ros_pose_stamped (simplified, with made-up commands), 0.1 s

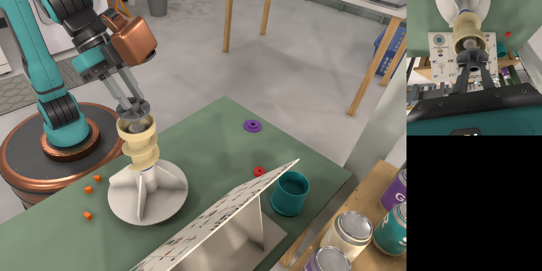R 702 -144 355, 57 1 -82, -2 100 0, 27. Base. Camera 1092 -475 724, -39 61 -69, 84 55 2
pose: {position: {x: 0.7019, y: -0.1444, z: 0.3552}, orientation: {x: -0.010, y: 0.954, z: 0.004, w: 0.299}}
gripper: {position: 0.0272}
base: {forward: 0.0000, left: 0.0000, turn_left: 0.000}

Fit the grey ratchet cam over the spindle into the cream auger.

pose: {position: {x: 0.7020, y: -0.1446, z: 0.3479}, orientation: {x: -0.010, y: 0.954, z: 0.004, w: 0.299}}
gripper: {position: 0.0244}
